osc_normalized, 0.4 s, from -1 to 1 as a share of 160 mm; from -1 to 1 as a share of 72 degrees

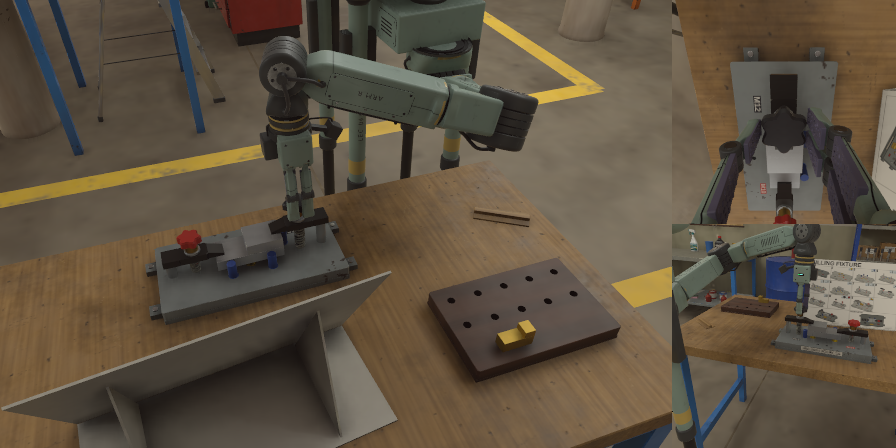R 469 -406 139, 0 0 -100, 100 -5 0, 48. Base. Camera 1218 -601 731, -72 26 -65, 36 93 -2

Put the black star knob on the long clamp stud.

[0.001, 0.000, -0.002, 0.004, 0.004, 0.000, -0.05, 0.000, 0.000, 0.000]
